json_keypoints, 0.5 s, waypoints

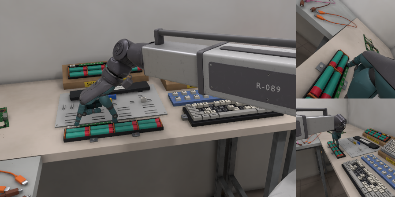R 691 279 14, 1 1 -100, 32 95 1, 64, tips 15 -10 122, 16 103 119, 6 35 83, -8 30 73, -18 32 66. Base. Camera -117 513 494, 80 -41 -44, -47 -88 -4
{"arm": {"points": [688.8, 278.3, 134.3, 677.3, 239.4, 13.8, 703.9, 319.2, 14.8], "thumb": [15.3, -9.8, 121.9], "index": [15.6, 103.5, 118.5], "middle": [6.1, 35.2, 83.4], "ring": [-8.0, 30.0, 73.1], "little": [-17.7, 31.6, 65.9]}, "base": [0.0, 0.0, 0.000]}

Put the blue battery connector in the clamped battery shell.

{"arm": {"points": [688.0, 276.9, 134.9, 676.5, 237.7, 14.4, 703.2, 318.1, 15.5], "thumb": [15.4, -9.7, 122.0], "index": [15.6, 103.5, 118.2], "middle": [6.2, 35.9, 85.6], "ring": [-9.1, 31.3, 77.1], "little": [-17.5, 32.8, 69.3]}, "base": [-0.1, 0.0, 0.000]}
